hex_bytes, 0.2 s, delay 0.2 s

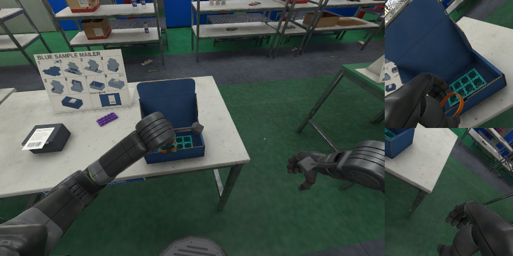R 326 481 223, 0 99 -17, 4 17 98, 46, tips 15 16 124, 21 78 125, 4 78 126, -12 78 122, -27 79 109. L -87 472 348, 0 100 0, 15 0 -99, 45, tips 15 -17 124, 21 -77 125, 4 -77 125, -12 -71 122, -28 -74 109. Base. Head 7 46. Camera 1404, 0 74 67, 100 0 0

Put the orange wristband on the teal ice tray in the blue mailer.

8088027FE80080080085080080080080080080080080080080080080080080080080867A90B8008008008C6800800800800800800800800800800800800800800800800800800800800
